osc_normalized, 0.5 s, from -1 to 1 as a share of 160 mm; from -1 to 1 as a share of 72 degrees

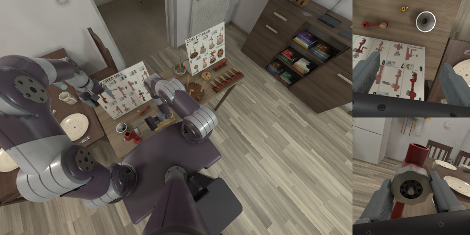R 294 67 150, -1 100 0, 88 1 47, 57. L 467 119 359, 0 0 -100, 0 100 0, 94. Base. Camera -11 -31 911, 30 -20 -93, -56 -83 0

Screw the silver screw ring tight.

[0.003, 0.002, 0.001, -0.002, 0.001, 0.001, -0.50, 0.000, 0.000, 0.000, 0.000, 0.000, 0.000, -1.00, 0.000, 0.000, 0.000]
